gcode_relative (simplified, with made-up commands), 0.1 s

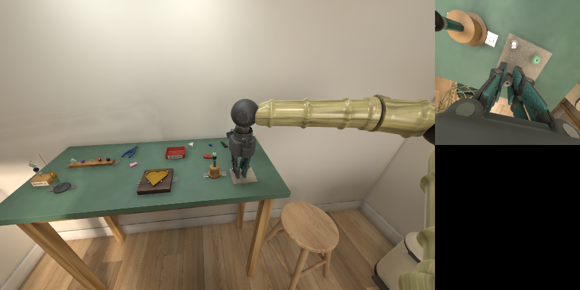R 607 -166 52, 0 0 -100, 8 -100 0, 13. Camera 140 -14 468, 84 -12 -53, -14 -99 0

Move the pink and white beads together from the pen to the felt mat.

G91 G1 X-0.1 Y0.0 Z-0.9 A0.0 B0.0 C0.0 S9.6
